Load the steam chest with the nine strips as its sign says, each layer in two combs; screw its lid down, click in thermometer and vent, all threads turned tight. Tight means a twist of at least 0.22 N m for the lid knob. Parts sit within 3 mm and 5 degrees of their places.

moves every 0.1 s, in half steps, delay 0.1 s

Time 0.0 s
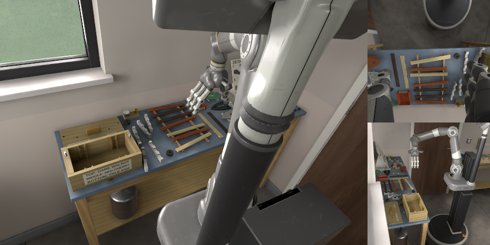C539 R547643463500600500410500457153t500408676i530590678m500590678r470590678e551541370

hold
B500500497
B500500490
B500500480
B500500470
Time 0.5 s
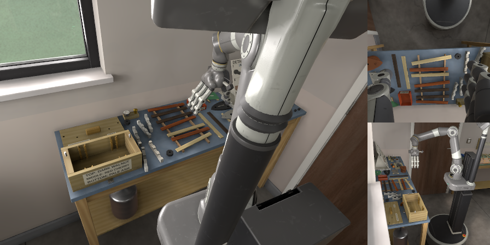C539 R549643463500600500409500459153t500408676i530590678m500590678r470590678e552541370

R503500501 B500500460
B500500451
B500500444
R502500499 B500500438
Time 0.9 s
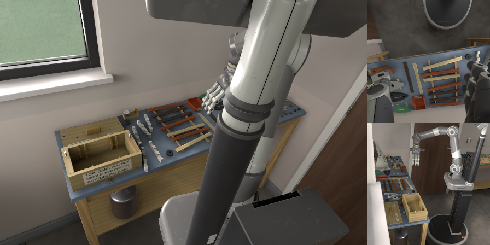C539 R567643463500600500404500471153t500408676i530590678m500590678r470590678e557541370

B500500432
B500500427
B500500423
B500500421
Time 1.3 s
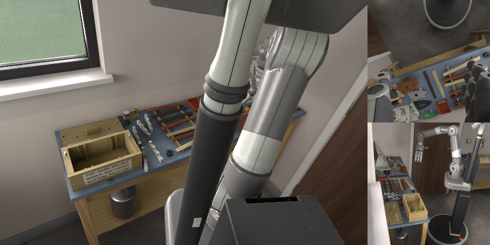C539 R596643457500600500400500492153t500408676i530590678m500590678r470590678e566541368

R502500499 B500500421
B500500421
B500500422
B500500425
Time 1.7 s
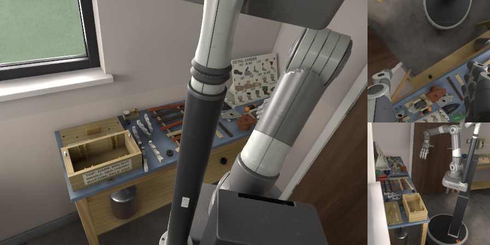C539 R626644443500600500401500516153t500408676i530590678m500590678r470590678e575541365

B500500430
B500500435
R498500501 B500500442
B500500449
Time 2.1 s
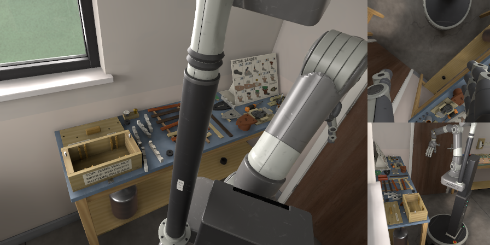C539 R649644425500600500407500536153t500408676i530590678m500590678r470590678e583541359

B500500458
R498498501 B500500467
B500500476
B500500485
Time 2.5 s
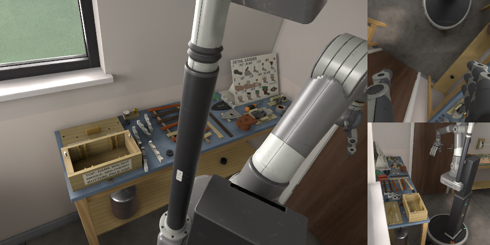C539 R659643413500600500412500547153t500408676i530590678m500590678r470590678e587541355

R499500503 B501500495
B508500500
B520500501
B532500501
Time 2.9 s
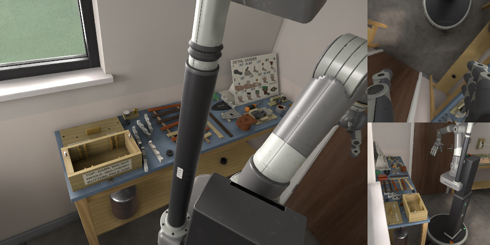C539 R662643415500600501413500549153t500408676i530590678m500590678r470590678e589541358

R503504505 B542500500
B551500500
B558500500
B562500500
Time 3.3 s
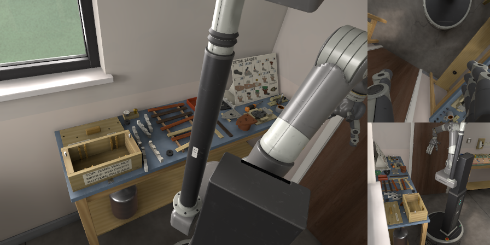C539 R671643431500600500413500549153t500408676i530590678m500590678r470590678e597541371

B564500500
B563500500
B560500500
B554500500
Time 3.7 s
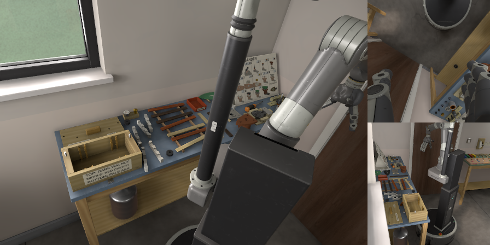C539 R687644458500600500413500549153t500408676i530590678m500590678r470590678e613541401

B546500500
B535500500
B524500500
B513500500
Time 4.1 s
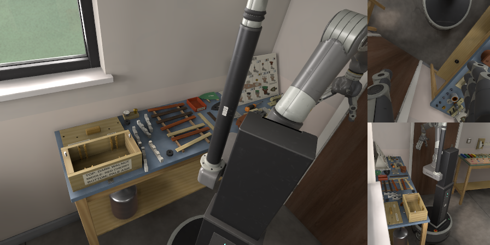C539 R695644473500600500413500549153t500408676i530590678m500590678r470590678e622542415

B503500503
B499500513
B499500527
R497500504 B500500540
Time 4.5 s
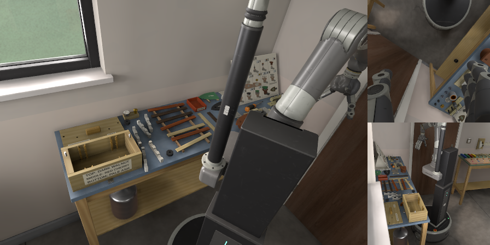C539 R693643475500600500412500547153t500408676i530590678m500590678r470590678e622542416

B500500550
B500500559
B500500567
R498500501 B500500572
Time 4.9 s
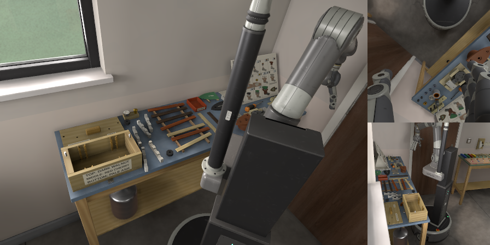C539 R677643492500600500405500532153t500408676i530590678m500590678r470590678e617541420

B500500574
B500500575
B500500573
B500500568
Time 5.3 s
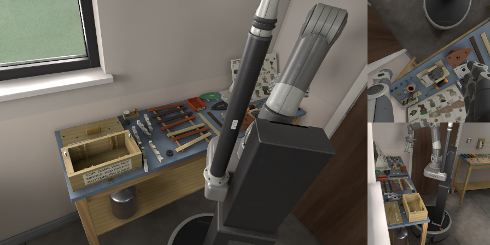C539 R651643509500600500400500510153t500408676i530590678m500590678r470590678e609541426

B500500561
B500500553
B500500543
R502500499 B500500530
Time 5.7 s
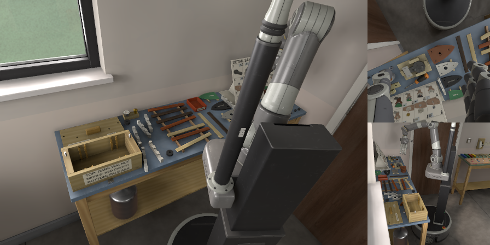C539 R629643518500600500400500492153t500408676i530590678m500590678r470590678e602541429

B500500517
R504500500
hold
hold
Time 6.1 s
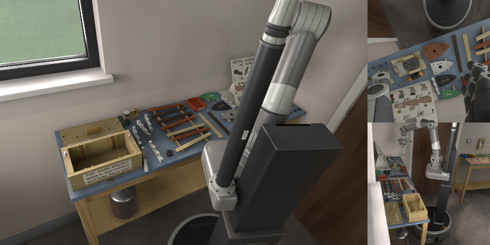C539 R624644520500600500401500487153t500408676i530590678m500590678r470590678e599541430

hold
R480504488500498500500t500502500i500498500m500498500r500498500
R459510474500496500500t500511500i500489500m500489500r500489500
R436512462500494500500t500512500i500488500m500488500r500488500
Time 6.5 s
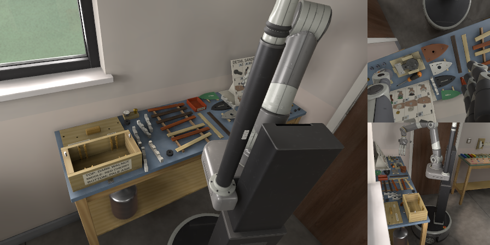C539 R621644518500600500401500486153t500409676i530589678m500589678r470589678e599541429

R422516451500494500500t500510499i500489499m500489499r500489499
R414518446500494500500t500508499i500490499m500490499r500490499
R409520445500492500500t500507500i500489500m500489500r500489500
R409520445498492501500t500506500i500488500m500488500r500488500
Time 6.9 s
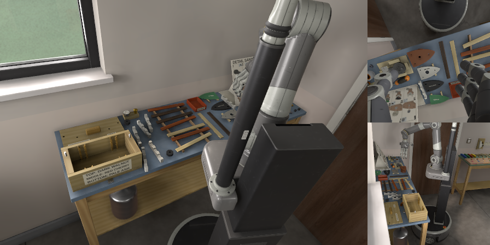C539 R604648508500600501402501482128t500422676i530573678m500573678r470573678e592538419

R409520445498492501500t500507500i500488500m500488500r500488500
R410520446498492501500t500507500i500488500m500488500r500488500
R409520445498490501500t500508499i500488500m500488500r500488500
R409520445499490503500t500509499i500488500m500488500r500488500
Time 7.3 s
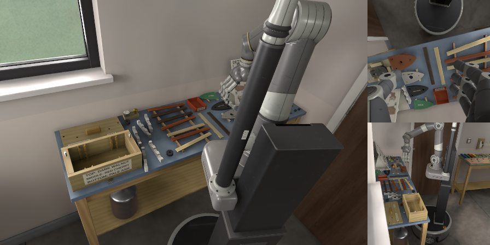C539 R584653495501600500403501475107t500429676i530559678m500559678r470559678e586537409

R409520445501492502500t500510499i500488500m500488500r500488500
R409518445500492500500t500510500i500488500m500488500r500488500
R409518445498492501500t500511500i500495500m500495500r500495500
R412520445499492503500t500511500i500495500m500495500r500495500
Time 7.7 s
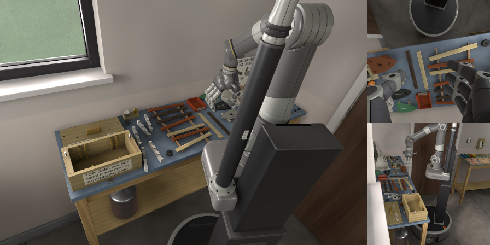C539 R563657483501600500405501469083t500440676i530545678m500545678r470545678e582537401

R411522444499492503500t500511500i500496500m500496500r500496500
R409520445499492503500t500512500
R407520446499492503500t500503500
R408520447499492503500t500514498i500491499m500491499r500491499
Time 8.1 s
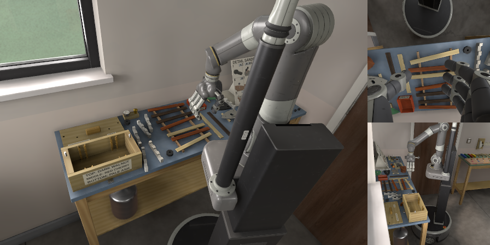C539 R543662471501600501407501463066t500452676i530541678m500541678r470541678e581537398

R410520446498492501500t500505500i500499500m500499500r500499500
R410520446498490501500t500513498i500494499m500494499r500494499
R407520446499490503500t500499501i500504501m500504501r500504501
R407520446499492503500i500503500m500503500r500503500
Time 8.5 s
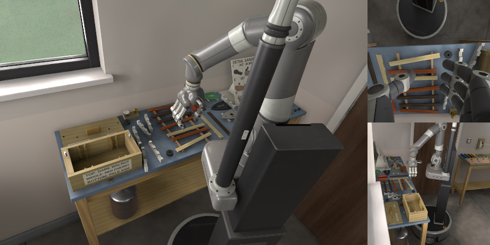C539 R523666459501600500410501457053t500461675i530536678m500536678r470536678e580537403

R409520445499492503500
R411520448499492503500i500502500m500502500r500502500e481512583
R417518452499492503500
R432514462499494503500
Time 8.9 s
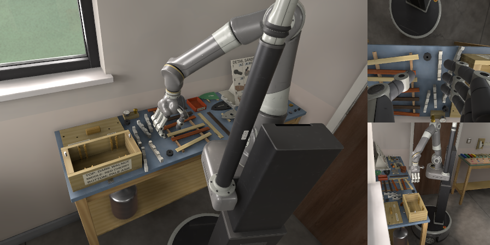C539 R501671446501600500413501451060t500458676i530540678m500540678r470540678e575540423

R450510470
R474506482501498502500
hold
R501500502
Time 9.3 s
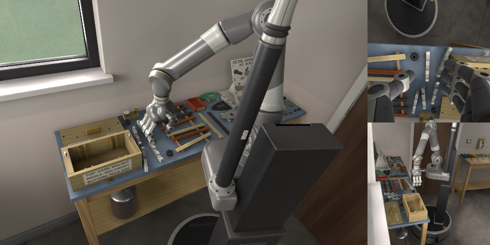C539 R494673441500600500414501450060t500458676i530540678m500540678r470540678e571542429

R501498502498500501500
hold
hold
R498518508497500504500t500504500i500496500m500496500r500496500
